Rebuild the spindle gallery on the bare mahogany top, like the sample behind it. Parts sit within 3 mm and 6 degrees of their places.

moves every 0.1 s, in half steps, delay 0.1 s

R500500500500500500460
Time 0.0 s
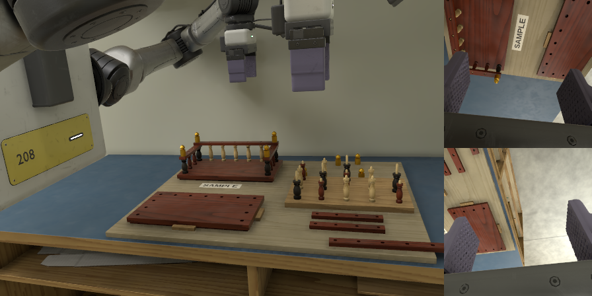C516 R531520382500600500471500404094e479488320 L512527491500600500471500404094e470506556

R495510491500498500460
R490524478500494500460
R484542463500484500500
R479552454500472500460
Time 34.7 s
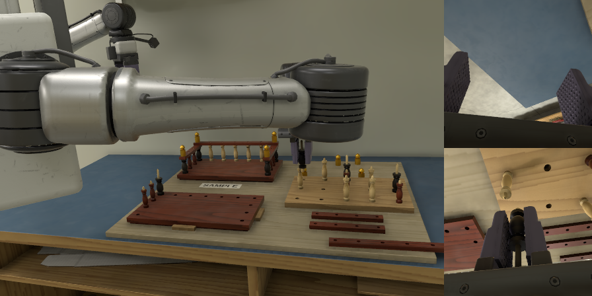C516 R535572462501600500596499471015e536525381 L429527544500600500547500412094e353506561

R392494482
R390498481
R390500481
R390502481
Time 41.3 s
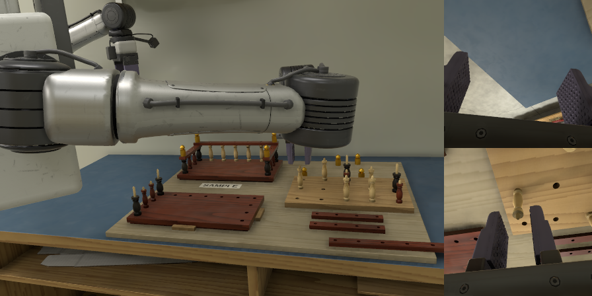C516 R541575469500600500596500471026e534529388 L429527544500600500547500412094e353506561

hold
R500514500
R502530500
R500548500
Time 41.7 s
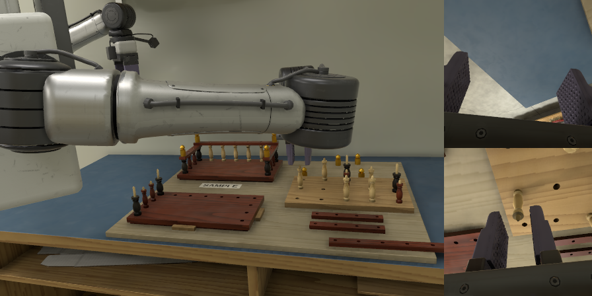C516 R541578469500600499596500471026e534530388 L429527544500600500547500412094e353506561

R500554500
R498548500
R500532500
R500514500
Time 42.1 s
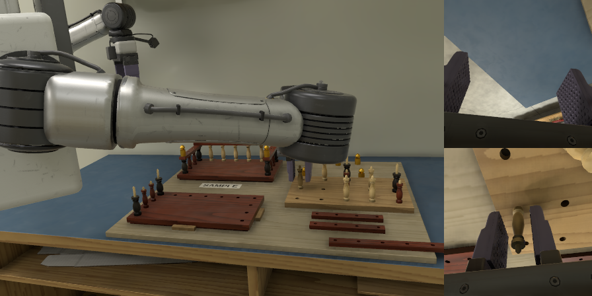C516 R541587470500600500596500471026e533536389 L429527544500600500547500412094e353506561

hold
hold
R500500500500500500473
hold
hold
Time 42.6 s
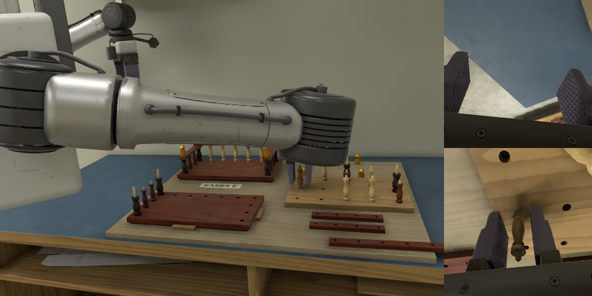C516 R541587469500600500596500471024e533536388 L429527544500600500547500412094e353506561

hold
hold
hold
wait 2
R500486500
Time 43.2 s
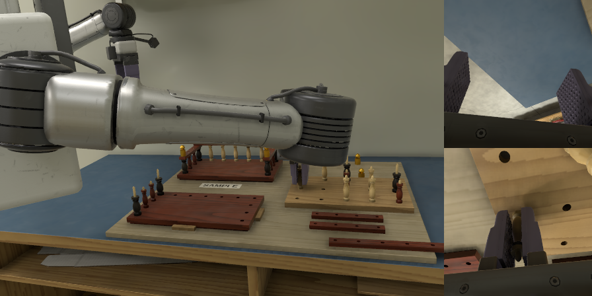C516 R541587470500600500596500471011e533536389 L429527544500600500547500412094e353506561

R500470500
R496458499
R486456500e505474495
R455462501e504476499
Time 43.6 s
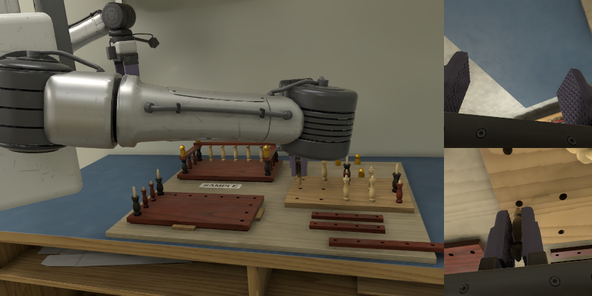C516 R539580469500600500596500471011e534532388 L429527544500600500547500412094e353506561

R422470503
R400480503
R394486504
R390490504
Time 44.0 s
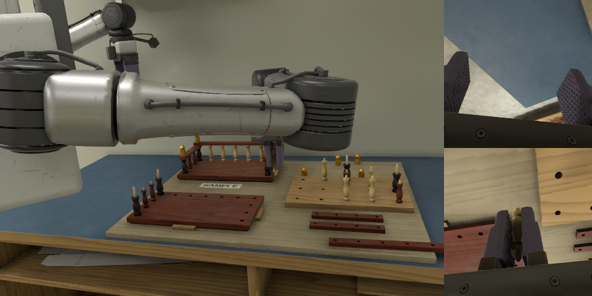C516 R521575470500600500596499471011e534530389 L429527544500600500547500412094e353506561

R390492504
R390494504
R390496504e489502541
R390498504
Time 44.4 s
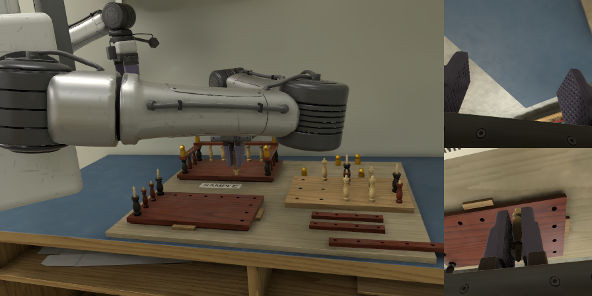C516 R498574471500600500596500471011e532532397 L429527544500600500547500412094e354506561

R390498504
R390504504
R394508502
R411516501
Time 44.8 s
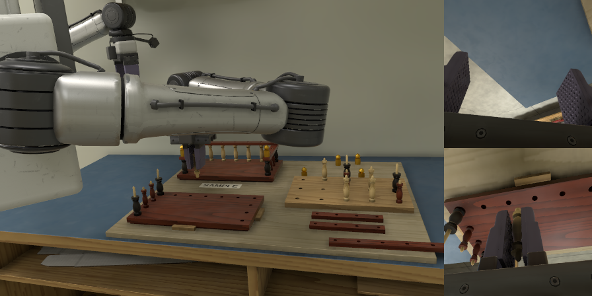C516 R475574471500600500596500471011e527534409 L429527544500600500547500412094e354506561

R435522501
R465530502
R488532500
R500522500
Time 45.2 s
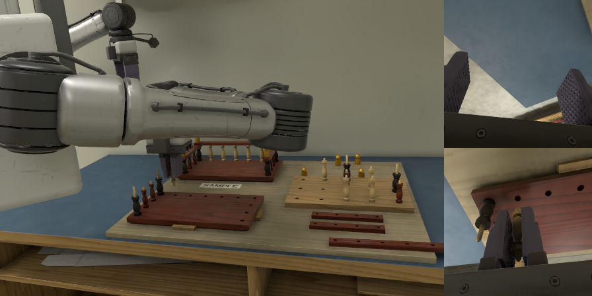C516 R466580472500600500596500471011e523538414 L429527544500600500547500412094e354506561

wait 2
R500500500
hold
R500508500
R502514502
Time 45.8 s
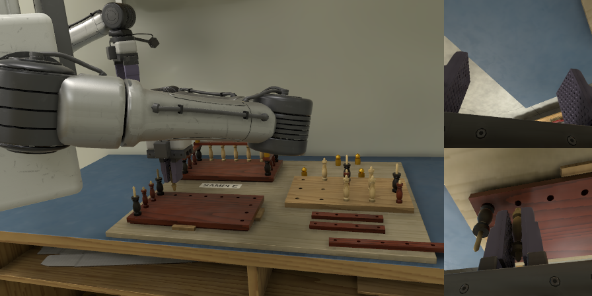C516 R466581471500600500596500471011e523539413 L429527544500600500547500412094e354506561

R502516502
R500516500
R500516500
R500516500
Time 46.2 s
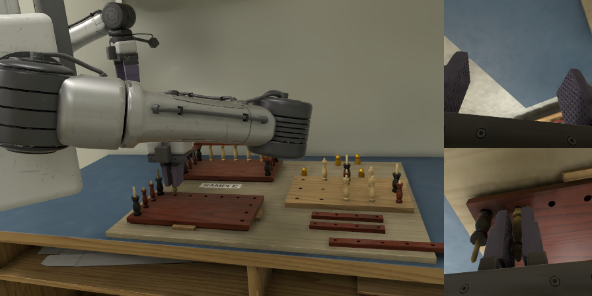C516 R466585472500600500596500471011e523541413 L429527544500600500547500412094e354506561

R500516500
R500518500
R500518500
R500516500
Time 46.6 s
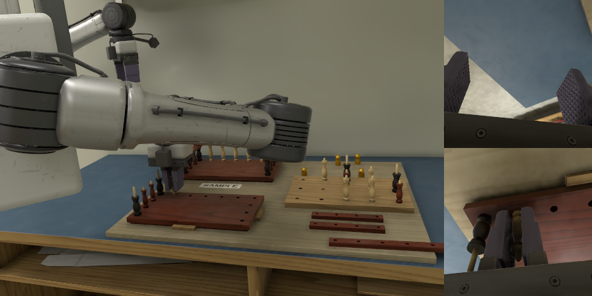C516 R466587472500600500596500471011e523542413 L429527544500600500547500412094e354506561

hold
hold
R500508500
R500504500500500500510
R500502500500500500508
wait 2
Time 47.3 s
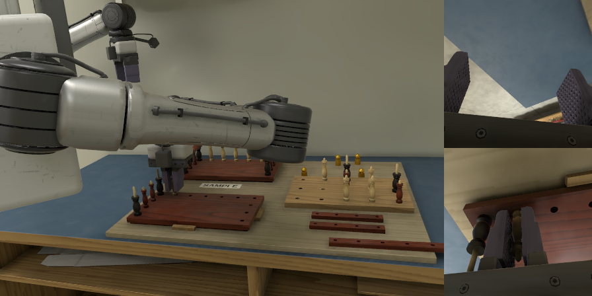C516 R466587472500600500596500471011e523542413 L429527544500600500547500412094e354506561

hold
hold
R502496500
R502480500
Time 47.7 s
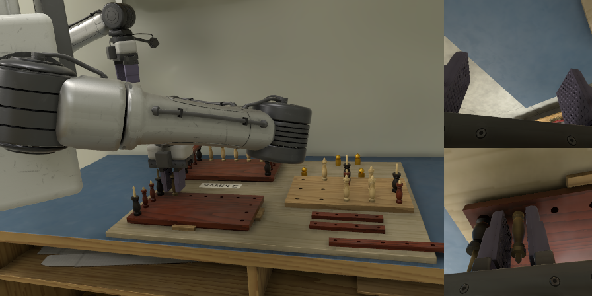C516 R466587472500600500596500471019e523542413 L429527544500600500547500412094e354506561

R500460500
R500434500
R504416501500500500507
R522420502
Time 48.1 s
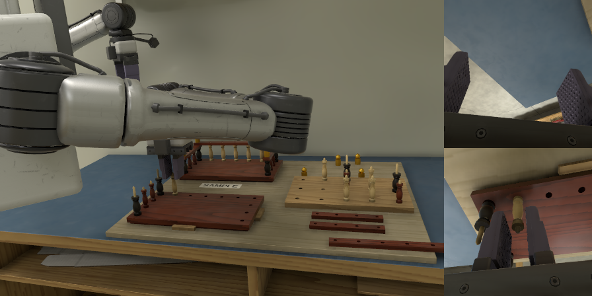C516 R466574472500600500596500471019e524536414 L429527544500600500547500412094e354506561

R544438503e517452483
R574462506
R594480508
R604494509
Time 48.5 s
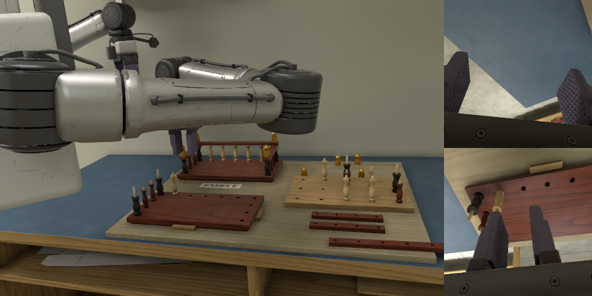C516 R480565473500600499596500471026e528528408 L429527544500600500547500412094e353506561

R606500510
R606504510
R606506510
R604506509
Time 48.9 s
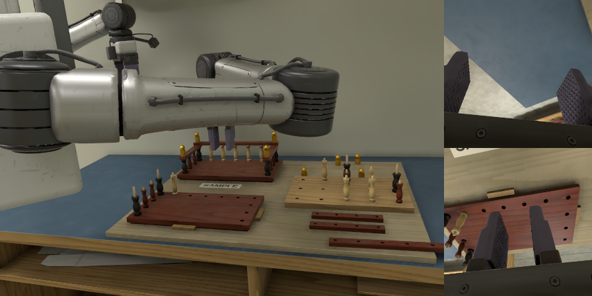C516 R502565475499600499596500471026e531528399 L429527544500600500547500412094e353506561

R604504509
R606504510
R606504510
R604504509e502486500
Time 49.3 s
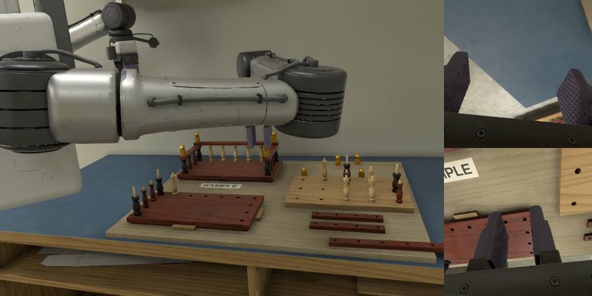C516 R524566477499600499596500471026e532527396 L429527544500600500547500412094e353506561

R604504509
R606506510
R602510511
R591518511
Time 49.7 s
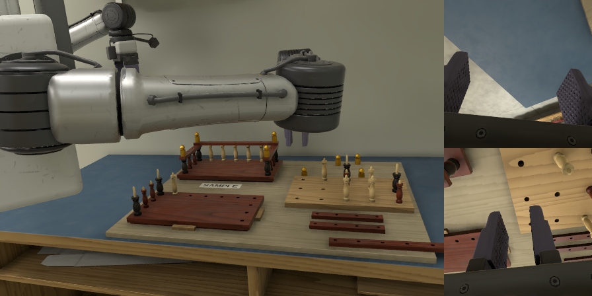C516 R546567479499600499596500471026e532525399 L429527544500600500547500412094e354506561

R578528509
R546536506
R518536503
R502524502
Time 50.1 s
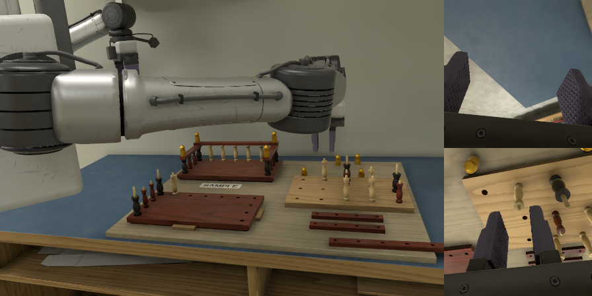C516 R557574480499600499596500471026e530528403 L429527544500600500547500412094e354506561

hold
hold
hold
R500514500
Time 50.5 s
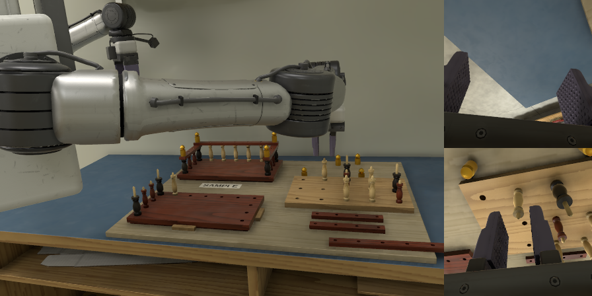C516 R557575480500600500596500471026e530528403 L429527544500600500547500412094e354506561

R500530498
R498548498
R500554500e494522499
R500548500
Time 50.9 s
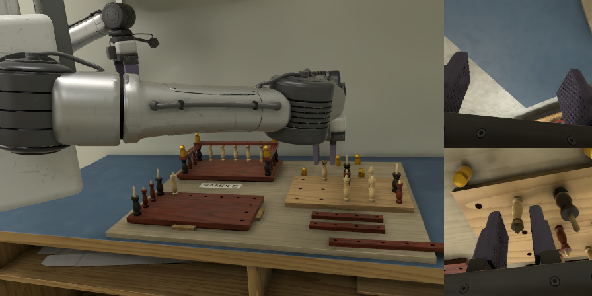C516 R557583480500600499596500471026e529533403 L429527544500600500547500412094e354506561

R500530500
R500514500
hold
hold
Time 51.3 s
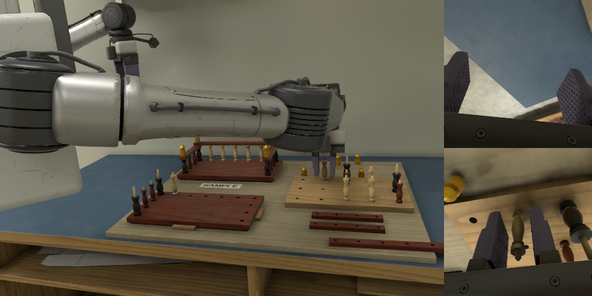C516 R557587480500600500596500471026e529534404 L429527544500600500547500412094e353506561

R500500500500500500474
hold
R500500500
hold
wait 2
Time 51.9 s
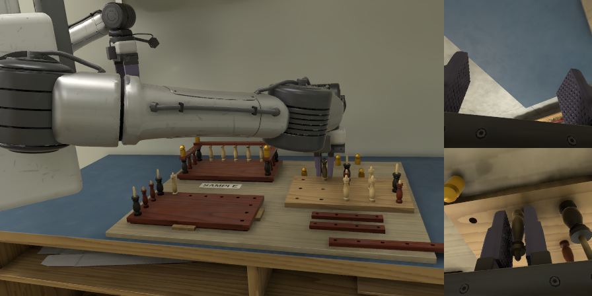C516 R557587480500600500596500471012e529534404 L429527544500600500547500412094e353506561

hold
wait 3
R500486500
R500470500
R498458500
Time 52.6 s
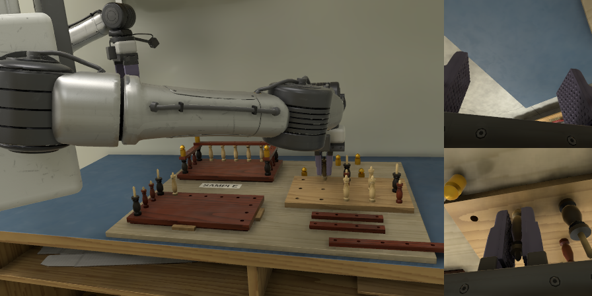C516 R557585480500600500596500471011e529533404 L429527544500600500547500412094e353506561

R488458498
R458462495
R429472490
R407482486e512492464
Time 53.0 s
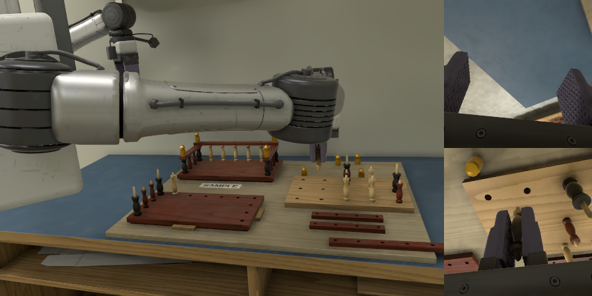C516 R549577479500600500596499471011e531530399 L430527544500600500547500412094e353506561

R397486485
R393490486
R393492486
R393496486
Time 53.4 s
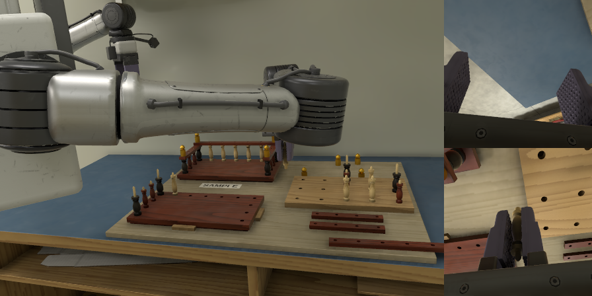C516 R528574476501600500596499471011e532530394 L429527544500600500547500412094e353506561

R391496486
R391498486
R391498486e496504513
R391500486
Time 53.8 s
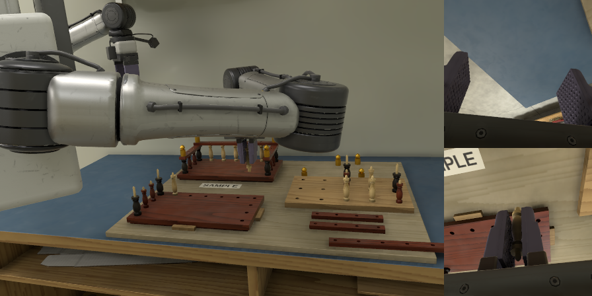C516 R506574473500600500596500471011e532532395 L429527544500600500547500412094e354506561

R393500486
R393504486
R397508487
R415518490
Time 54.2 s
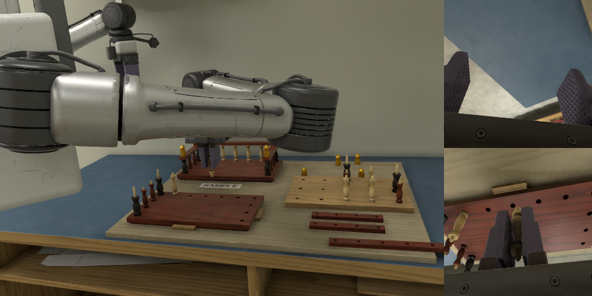C516 R484574470500600500596500471011e529535402 L429527544500600500547500412094e354506561

R439524492
R468530495
R490532498
R500522500
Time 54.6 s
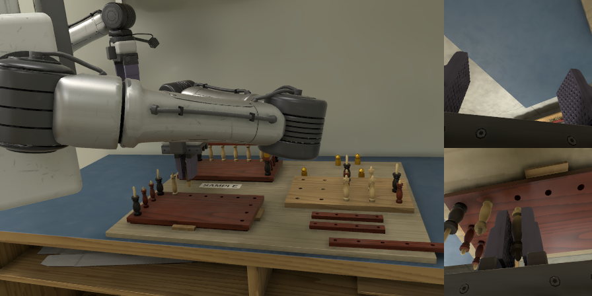C516 R475580468500600499596500471011e527539406 L429527544500600500547500412094e354506561

hold
hold
hold
R502506500
R502514502
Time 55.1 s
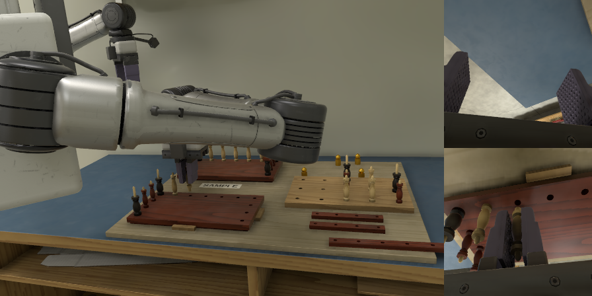C516 R475581468500600500596500471011e527540405 L429527544500600500547500412094e353506561

R500518502
R500518500
R500516500
R500514500
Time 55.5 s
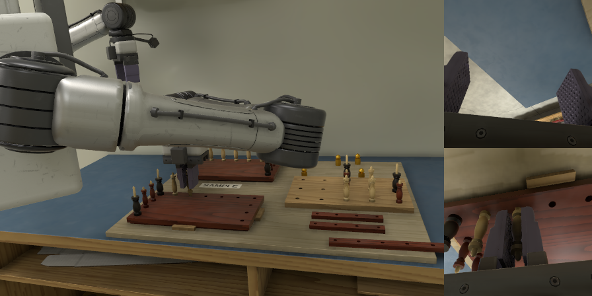C516 R475585469500600500596500471011e526542405 L429527544500600500547500412094e353506561

R500518500
R500520500
R500520500
R500520500
